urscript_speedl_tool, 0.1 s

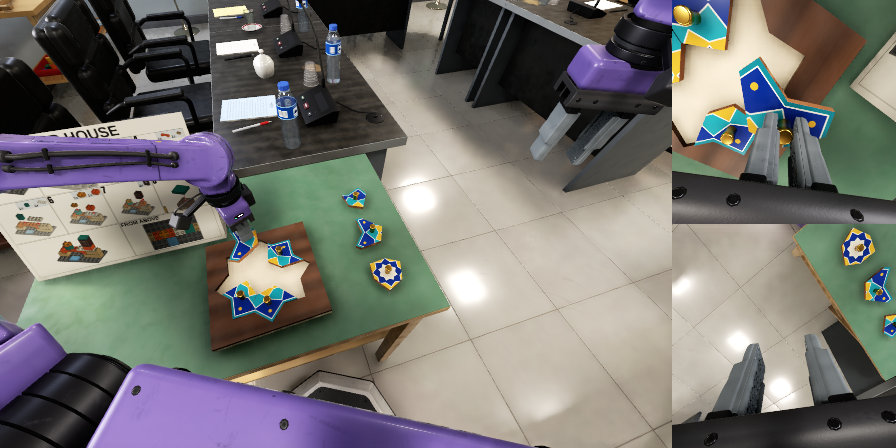R 318 243 307, 0 100 0, -98 0 17, 40. L -206 488 333, 0 100 1, -63 0 77, 15. Base. Camera 573, 0 81 59, 100 0 0

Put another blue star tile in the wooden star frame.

speedl(in_tool([0.000, 0.000, 0.000, 0.00, 0.00, 0.00]), a=5) # right
rq_move(147) # right
speedl(in_tool([0.084, -0.087, 0.028, -0.01, -0.01, 0.63]), a=5) # left
rq_move(255) # left
set_base([0.000, 0.000, 0.00])
